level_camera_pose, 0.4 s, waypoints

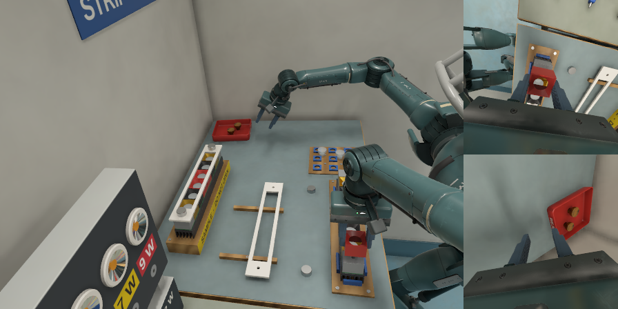R 47 642 1152, -42 87 28, -86 -47 18, 44. L 194 594 503, 0 100 1, -98 -1 22, 42. Base. Camera 715, -7 56 83, 99 12 0
R512660538458587528414453518044 L548648376500600501402499522042 B500500500

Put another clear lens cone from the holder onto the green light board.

R528660526470593522464468587044 L548648376499600501402499522032
